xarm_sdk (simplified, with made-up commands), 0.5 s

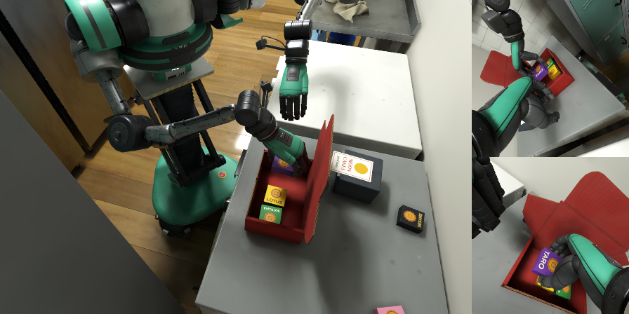R 556 65 123, -6 7 -100, 78 62 0, 53, tips 15 11 125, 21 79 125, 4 79 125, -13 79 122, -27 74 109. L 431 182 149, 15 13 -98, -63 78 1, 28, tips 15 -25 125, 21 -68 125, 4 -68 125, -13 -69 122, -27 -71 109. Base. Camera 846 -299 720, -50 35 -79, 57 82 0
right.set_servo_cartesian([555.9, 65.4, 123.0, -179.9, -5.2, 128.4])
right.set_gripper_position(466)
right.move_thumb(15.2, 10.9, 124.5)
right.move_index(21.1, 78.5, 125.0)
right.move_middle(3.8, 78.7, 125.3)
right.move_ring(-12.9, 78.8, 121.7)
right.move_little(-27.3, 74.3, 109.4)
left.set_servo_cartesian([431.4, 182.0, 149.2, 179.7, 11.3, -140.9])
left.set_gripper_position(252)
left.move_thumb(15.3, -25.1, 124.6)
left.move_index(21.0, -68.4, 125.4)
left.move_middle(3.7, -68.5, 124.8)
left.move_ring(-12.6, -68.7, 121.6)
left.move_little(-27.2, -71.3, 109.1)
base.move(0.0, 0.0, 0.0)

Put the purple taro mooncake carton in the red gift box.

right.set_servo_cartesian([548.3, 75.0, 107.0, -179.9, -5.2, 129.9])
right.set_gripper_position(339)
right.move_thumb(14.9, 26.4, 122.4)
right.move_index(21.0, 70.2, 124.0)
right.move_middle(3.9, 73.3, 124.3)
right.move_ring(-12.7, 77.4, 121.5)
right.move_little(-27.3, 74.2, 109.4)
left.set_servo_cartesian([431.6, 181.8, 149.3, 179.7, 11.3, -140.9])
left.set_gripper_position(251)
left.move_index(20.9, -68.4, 124.7)
left.move_middle(3.7, -68.5, 124.7)
left.move_ring(-12.7, -69.3, 121.7)
left.move_little(-27.2, -70.6, 108.7)
